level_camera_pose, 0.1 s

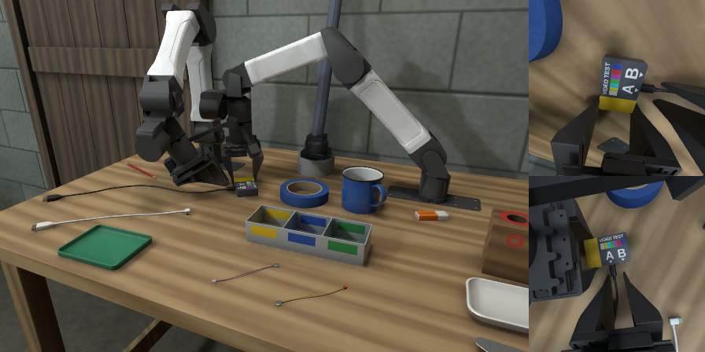R -99 346 840, 46 88 8, 19 -1 -98, 21. L -56 368 886, 0 100 7, -99 1 -14, 50. Camera 384, -1 37 93, 100 1 0
R475587460546588508519499402021 L486592472500600507401501486050

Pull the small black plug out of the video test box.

R476587461546588508519499402021 L486592472500600507401501486040
